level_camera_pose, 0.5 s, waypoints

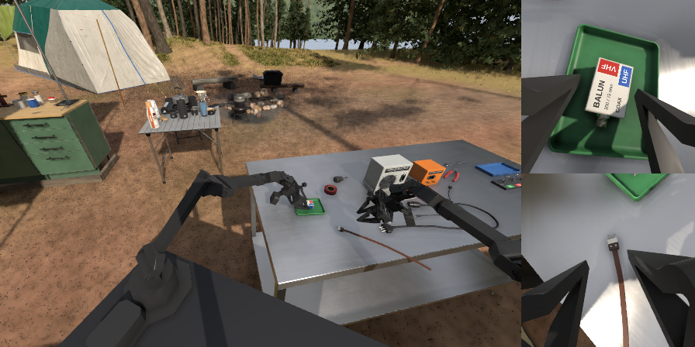R 374 570 541, -54 82 19, 39 5 92, 42. L 208 653 697, 65 76 0, 1 -1 -100, 58. Camera 674, 0 57 82, 100 0 0
R594643385446582519539505592042 L552663424565576500501499400058

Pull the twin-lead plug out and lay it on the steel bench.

R594642385 L551660423563577498501497400058
